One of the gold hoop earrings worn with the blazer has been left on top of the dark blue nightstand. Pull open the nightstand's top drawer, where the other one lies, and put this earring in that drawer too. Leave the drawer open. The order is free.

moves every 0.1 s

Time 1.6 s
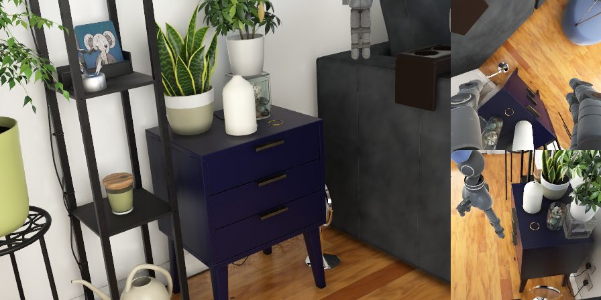C519 R594578684501600500480501402152t500408677i515590678m485590678e698460680

R501498499
R501500499
R500503499e500507502
R500507499e500512501
R501512499e500516501
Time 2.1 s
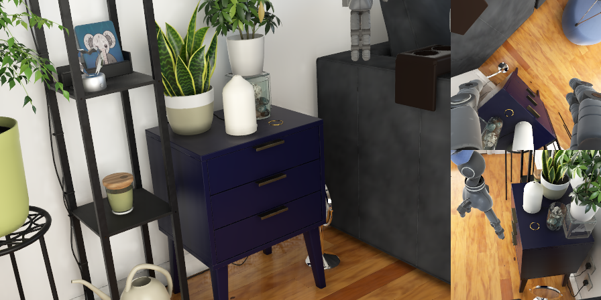C519 R594580684501600500480500402152t500408677i515590678m485590678e698462680

R501515499e501519501
R501519499e500523502
R501523499e500526503
R500524499e499526503
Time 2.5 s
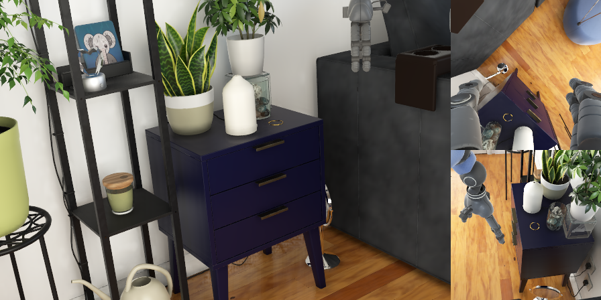C519 R594589684501600500480500402152t500408677i515590678m485590678e698470680

R500523498e499525502
R501522498e500525502
R501521499e501525502
R501520499e500525502
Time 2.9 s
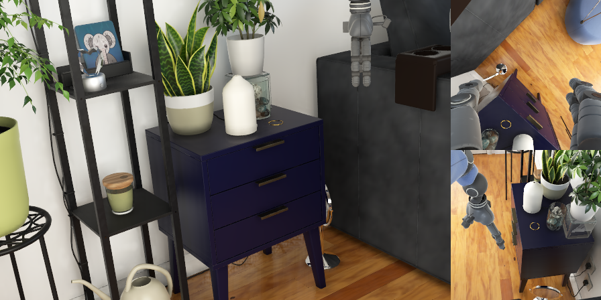C519 R594598684501600500480500402152t500408677i515590678m485590678e698480681

R500519499e500524501
R500519499e500524501
R500520499e500524501
R501521499e500525502
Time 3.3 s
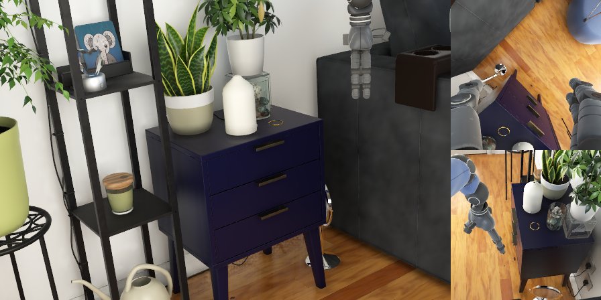C519 R594608684501600500480500402152t500408677i515590678m485590678e698489681

R501520499e500524502
R501518499e500523501
R500519499e500523501
R500520499e500524501
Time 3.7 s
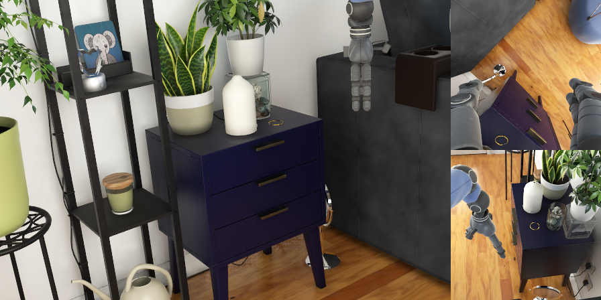C519 R594617684501600500480500402152t500408677i515590678m485590678e698498681

R501520499e500524501
R501520499e501525502
R501520499e500524502
R500520499e500523502
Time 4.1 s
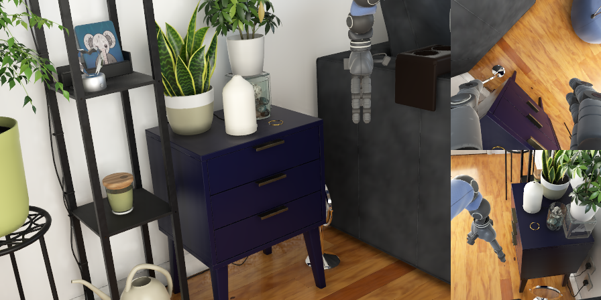C519 R594626684501600500480500402152t500408677i515590678m485590678e698507681

R500519499e500523502
R500519499e500523501
R501519499e500523501
R501519499e500524501
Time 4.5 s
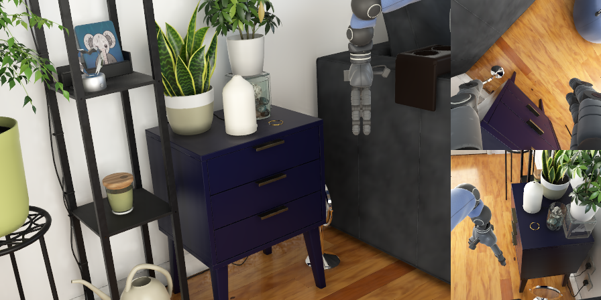C519 R594635684501600500480500402152t500408677i515590678m485590678e698516681

R500519499e500524501
R500520499e500525501
R500519499e501524501
R501515499e501521500
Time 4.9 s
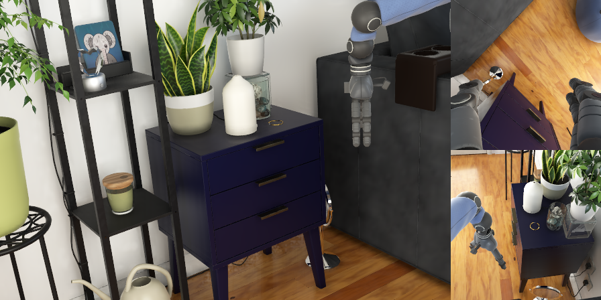C519 R594644684501600500480500402152t500408677i515590678m485590678e698525680

R501511499e501516500
R500506499e500511501
R500502500
hold
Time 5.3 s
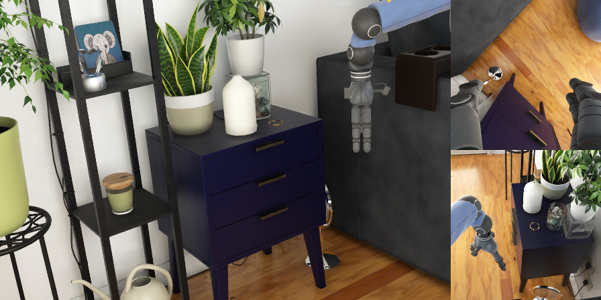C519 R594648684501600500480500402152t500408677i515590678m485590678e698530680

hold
hold
hold
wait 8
R494497498503498501500t500504500i500496500m500496500
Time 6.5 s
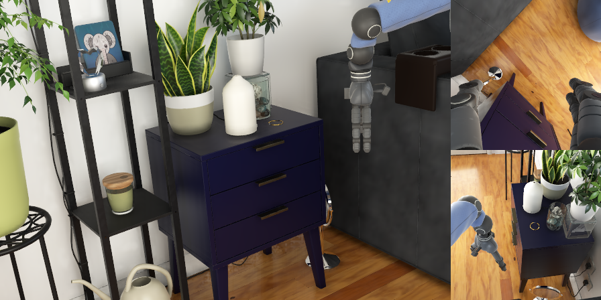C519 R594648684501600500480500402152t500408677i515590678m485590678e698530680

R488496496506495501500t500512500i500488500m500488500
R482495495509493502500
R480496495510492502500t500510499i500490499m500490499
R479495495511492502500t500508499i500490499m500490499
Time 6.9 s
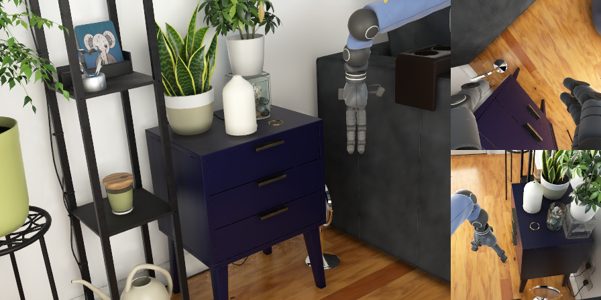C519 R587647683498599512489511401134t500421677i515577678m485577678e692526679

R478495495511492502500t500507500i500489500m500489500
R478495495510491503500t500506500i500488500m500488500
R478495495510491503500t500506500i500488500m500488500
R478495495511491503500t500507500i500488500m500488500
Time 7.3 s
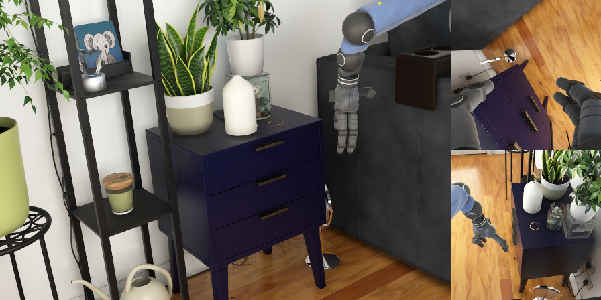C519 R577645682493596526501526403111t500429677i515563678m485563678e682520677

R478495495511491503500t500508500i500488500m500488500
R478495496511491503500t500508500i500488500m500488500
R479495496511492503500t500509500i500488496m500488496
R479495495511492503500t500509500i500488491m500488491
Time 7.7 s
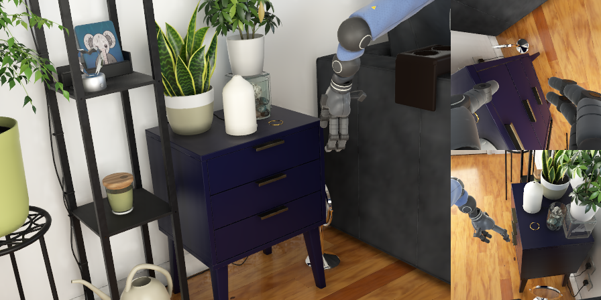C519 R567643680486591540511542410087t500439677i515548677m485548677e671515674

R478495495511491503500t500510500i500487484m500487484
R478496496511491502500t500509500i500495493m500495493
R479496496510492502500t500511494i500496493m500496493
R479495495510491503500t500512488i500498495m500498495e480504502
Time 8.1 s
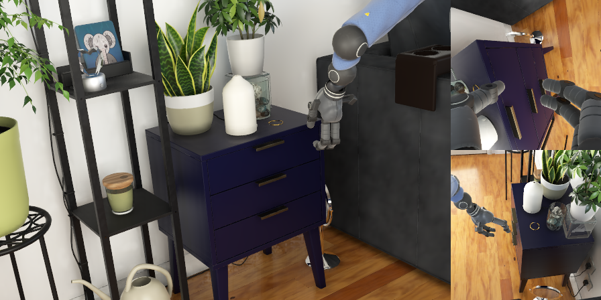C519 R558642679478583551521556419063t500451676i515537665m485537665e660510669

R479495496511491503500t500512485e482513509
R479496496511491503500t500510492i500498498m500498498e478510506
R478497496511492503500t500509501i500494498m500494498e475502498
R478496497511492503500t500499501i500501500m500501500e473499495
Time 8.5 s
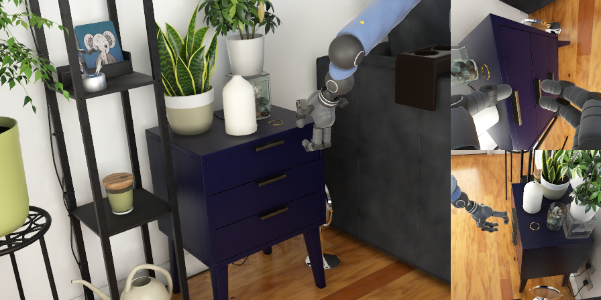C519 R548640678468573560528568432045t500465664i515533660m485533660e650511669

R478498498511492503500t500499496i500501500m500501500e474509502
R479500500511493504500t500497496i500503501m500503501e475518510
R479502502512494504500t500499496e471516506
R479503504512495505500i500501500m500501500e465509498
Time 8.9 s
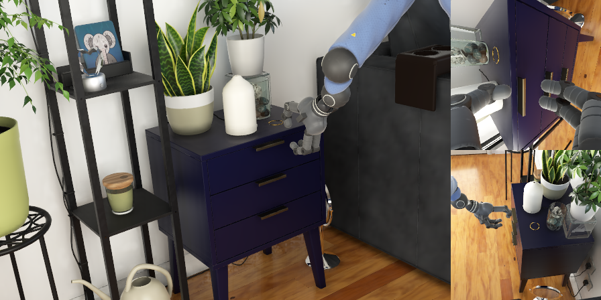C519 R538641679458561567531579447048t500464660i515534660m485534660e638515670

R480504505511497505500
R484506505509498505500t500500499
R488506505506499504500
R494502503
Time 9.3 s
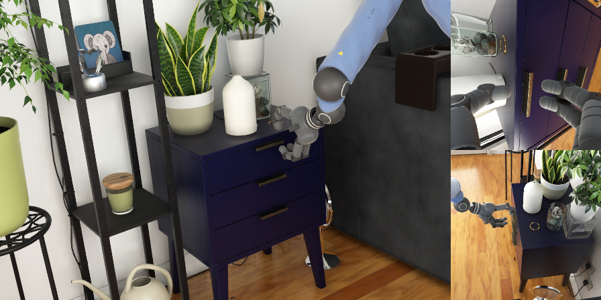C519 R532643681453550572528586458048t500464659i515535660m485535660e624516666

R499499500502500501500
hold
hold
hold
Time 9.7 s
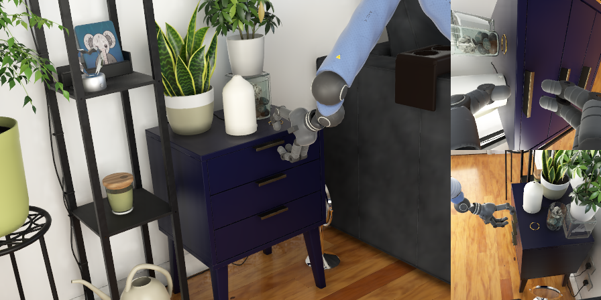C519 R530643681452548573527588460048t500464659i515535660m485535660e622516665

hold
hold
R501497499
hold
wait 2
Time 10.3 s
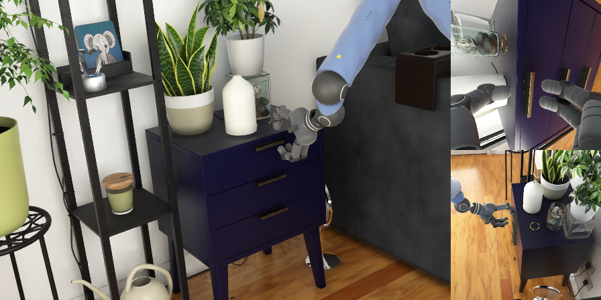C519 R531643681452548573527588460048t500464659i515535660m485535660e622516665

R497502505501500501500
R493505512503500503500
R490507518504500503500
R488505519503500503500e502526521
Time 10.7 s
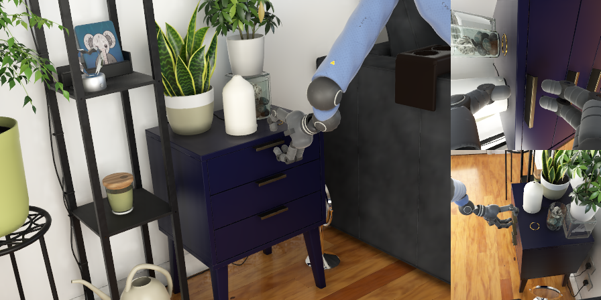C519 R527645687451544575524590463048t500464659i515535660m485535660e619519667

R489501516502500502500e513531529
R493499513e515524524
R496493507
R498488501
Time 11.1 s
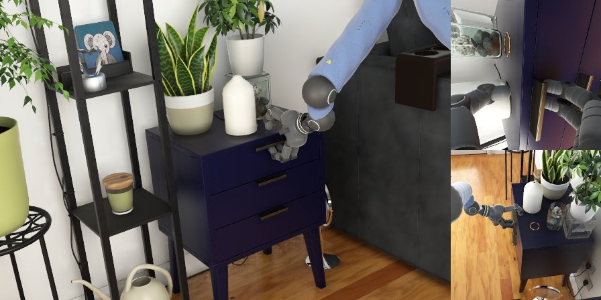C519 R524645691451543576523590464050t500464659i515536660m485536660e624527674

R499488500
R500490500i500498500m500498500
R502493498m500497500
R503494495i500496499m500495499
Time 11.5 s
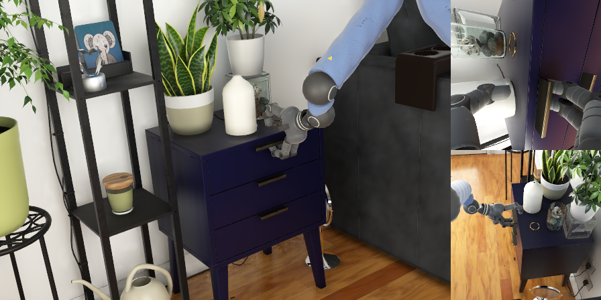C519 R524642691450542576523591464052t500464659i515538661m485539661e626525674

R507495490i500494499m500494499
R511495483i500494498m500493498
R516495475498500498500i500493497m500493497e493483485
R520495469496500497500m500492496e495480482
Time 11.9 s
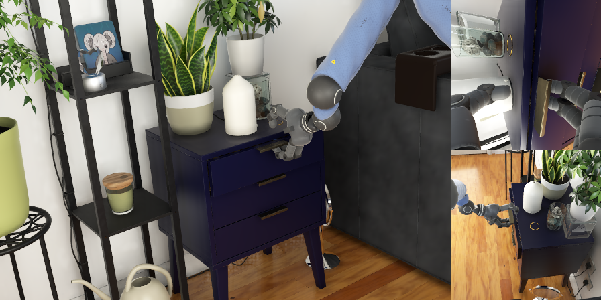C519 R528643685450542576523591464051t500464659i515538662m485538662e621521669

R521495467496500497500i500492496
R520495470496500496500m500491495
R516495476496500496500i500491495
R512495482496500497500m500491495
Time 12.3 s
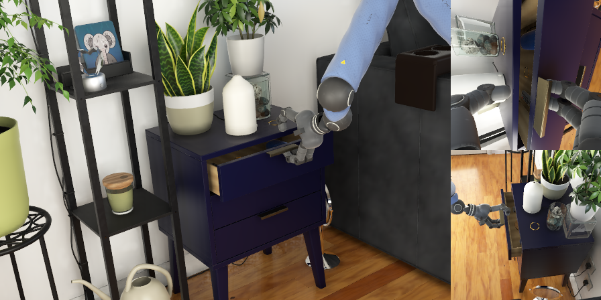C519 R534643676451546574525589461050t500464658i515537661m485537661e617515662

R509494488i500491495m500490495
Rm500491495
R504494495i500491495m500490494
hold
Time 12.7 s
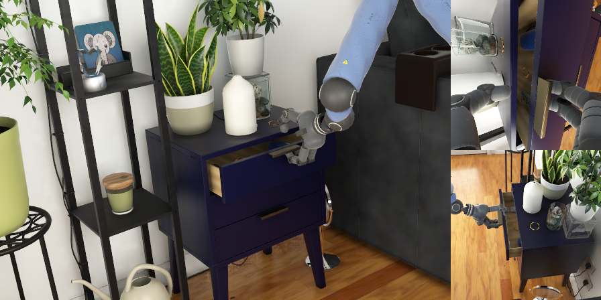C519 R535643675452547574525588460049t500464658i515536660m485536660e617514661

R503495496
R502503497495499496500
R501511499492499494500i500492496
R501510501490500494500m500494497
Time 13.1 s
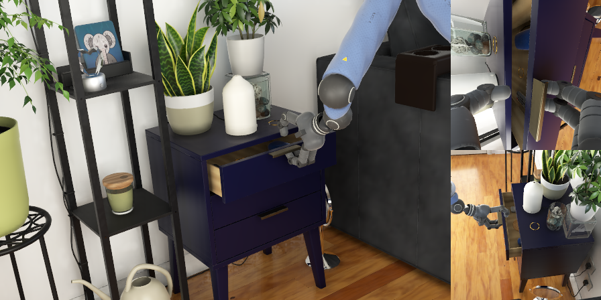C519 R535646675453552572528586457043t500464658i515529657m485529657e620517665

R500505501490500494500i500498499m500498499
R499502501488500493500i500505503m500504503
R498502501486499491500t500499503i500510509m500510509
R498502501484499490500t500495508i500508509m500509509
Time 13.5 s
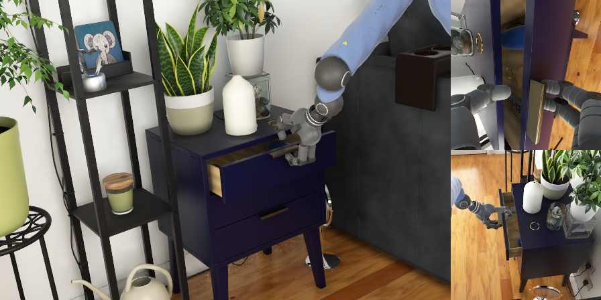C519 R535649675461570560538572442048t500463660i515534662m485533662e635522674

R498502502484499490500t500495509i500507508m500507508
R499501501484500490500t500496506i500505506m500506506
R500501500484500490500t500497503m500504504
R501501497484500490500t500497502
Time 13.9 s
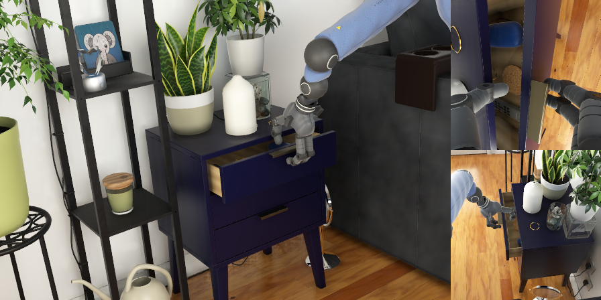C519 R535651675473587541547550427061t500457669i515541669m485541669e645527680

R503501495485499491500t500499500
R505500492486499491500t500501499
R508499489487500492500t500502498
R511498483491500494500
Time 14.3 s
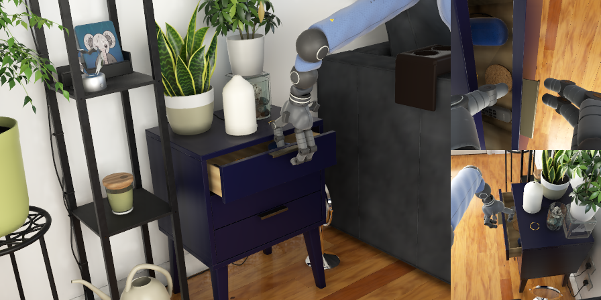C519 R537652672483595525552530420061t500458668i515541670m485541669e647530683

R515498478494500496500
R518498471496500497500
R523499465497500497500
R526499460497500498500t500512498
